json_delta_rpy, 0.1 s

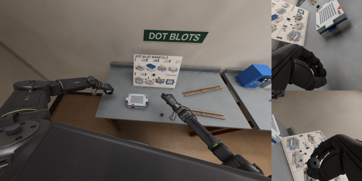R 511 -119 125, 66 32 -68, 36 66 66, 17, tips 13 23 104, 20 53 105, 5 53 105, -9 36 47, -18 35 43. L 479 332 77, 0 0 -100, -53 85 0, 18, tips 13 -23 105, 20 -54 106, 5 -54 105, -9 -36 47, -18 -35 43. Base. Camera 118 18 749, 54 12 -83, 22 -98 0

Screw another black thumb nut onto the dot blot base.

{"right": {"position": {"x": 0.4, "y": -0.3, "z": -0.3}, "grip": 0.03}, "left": {"position": {"x": 0.4, "y": -0.3, "z": -0.1}, "grip": 0.03}, "base": {"forward": 10.7, "left": -4.9, "turn_left": 2.6}}
